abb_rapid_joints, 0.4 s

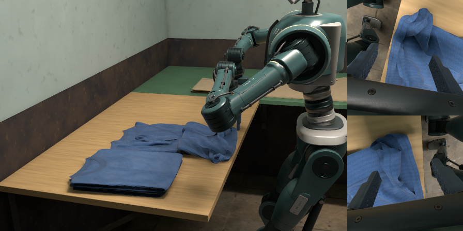R joints 75 52 -94 136 72 -84 -6, 292 -156 929, 0 3 -100, -100 -3 0, 81. L joints 55 37 -74 133 65 -102 1, 290 102 929, 0 -2 -100, 100 3 0, 81. Torso joints 444. Base. Camera 77 1580 1489, 25 -91 -33, -97 -26 -3
T_ROB_R: MoveAbsJ [75.3,51.6,-94.3,136.4,72.4,-84.0,-6.2], vmax, fine, tool0;
T_ROB_R: g_MoveTo 81.3;
T_ROB_L: MoveAbsJ [55.4,37.1,-74.2,132.8,65.4,-101.9,0.6], vmax, fine, tool0;
T_ROB_L: g_MoveTo 81.4;
Set_torso [443.7];
Set_base [0.0,0.0,0.0];

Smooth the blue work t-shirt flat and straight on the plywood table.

T_ROB_R: MoveAbsJ [77.2,49.2,-92.5,131.9,75.9,-84.8,-8.7], vmax, fine, tool0;
T_ROB_R: g_MoveTo 90.1;
T_ROB_L: MoveAbsJ [59.5,35.8,-74.4,128.3,68.7,-101.0,-1.5], vmax, fine, tool0;
T_ROB_L: g_MoveTo 90.2;
